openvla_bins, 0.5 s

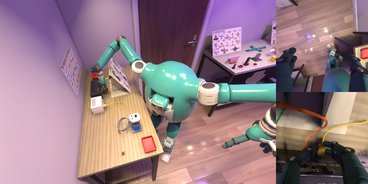R -310 -23 1190, 11 74 66, 41 57 -71, 12, tips 0 -17 145, 12 11 146, -12 14 146. L 441 225 507, 6 72 69, -99 -1 10, 126, tips 0 75 145, 12 -74 147, -12 -74 147. Base. Camera 837, -7 -72 -69

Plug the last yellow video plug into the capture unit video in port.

118 130 127 127 126 128 0 128 128 128 128 128 128 128 128 128 128 128 128 128 128 128 255 128 128 128 128 128 128 128 128 128 128 128 128
